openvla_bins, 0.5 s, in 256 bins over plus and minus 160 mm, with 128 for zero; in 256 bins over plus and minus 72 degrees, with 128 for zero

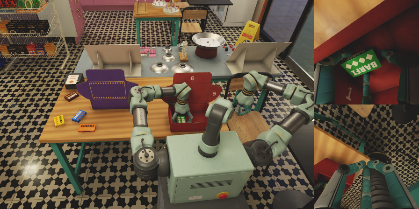R 485 49 1219, -1 74 67, 11 67 -74, 4, tips 0 -10 147, 9 5 146, -8 5 147. L 155 97 1331, 4 75 66, -6 -66 75, 80, tips 0 48 146, 41 -24 147, -41 -24 147. Base. Camera 985, 1 -74 -67

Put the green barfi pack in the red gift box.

128 128 128 128 128 128 7 128 128 128 128 128 128 128 128 128 128 96 99 128 127 130 146 128 128 128 128 128 128 128 128 128 128 128 128
